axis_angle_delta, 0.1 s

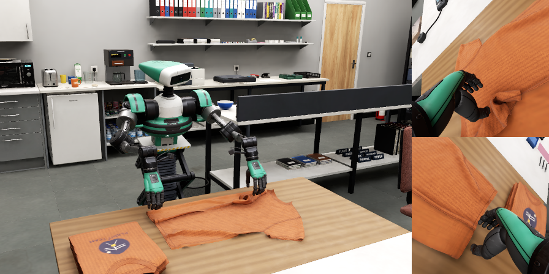R 670 -287 98, -33 -1 -94, 94 5 -33, 52, tips 15 14 124, 21 80 125, 4 81 125, -12 81 122, -28 83 110. L 709 178 91, -22 2 -98, -98 2 22, 51, tips 15 -14 124, 21 -80 126, 4 -80 126, -13 -81 122, -27 -82 109. Base. Camera 2192 -777 819, -87 42 -26, 43 90 1

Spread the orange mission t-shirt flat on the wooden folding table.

right position: 0.0 0.1 2.1; rotation: 0.02 -0.99 -0.16 6.1; gripper: 5.6; thumb: 0.0 -0.3 0.0; index: 0.0 0.2 0.0; middle: 0.0 0.2 0.0; ring: 0.0 0.2 0.0; little: 0.0 0.2 0.0
left position: 0.4 0.5 2.0; rotation: -0.06 -1.00 0.00 3.5; gripper: 5.7; thumb: 0.0 0.3 0.0; index: 0.0 -0.2 0.0; middle: 0.0 -0.3 0.0; ring: 0.0 -0.3 0.0; little: 0.0 -0.4 0.0
base: 0.0 0.0 0.0
